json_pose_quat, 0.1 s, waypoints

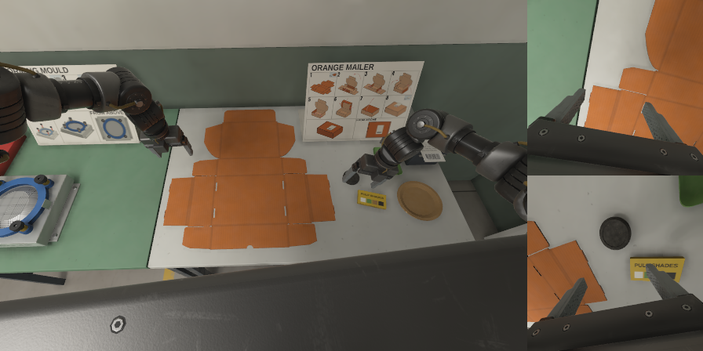R 460 -386 76, 0 23 -97, -21 -95 -22, 99. L 610 235 144, 10 -5 -99, -7 -100 4, 96. Base. Head -7 60. Camera 117 -8 793, 49 -6 -87, -12 -99 0
{"right": {"position": [0.460, -0.386, 0.076], "rotation": [0.113, -0.988, 0.106, 0.012], "gripper": 0.099}, "left": {"position": [0.610, 0.235, 0.144], "rotation": [0.021, 0.998, -0.032, 0.051], "gripper": 0.096}, "base": [0.000, 0.000, 0.000], "head": [-0.120, 1.050]}

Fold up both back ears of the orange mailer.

{"right": {"position": [0.496, -0.339, 0.063], "rotation": [0.126, -0.986, 0.111, 0.002], "gripper": 0.096}, "left": {"position": [0.616, 0.221, 0.116], "rotation": [0.016, 0.999, -0.021, 0.034], "gripper": 0.092}, "head": [-0.122, 1.048]}
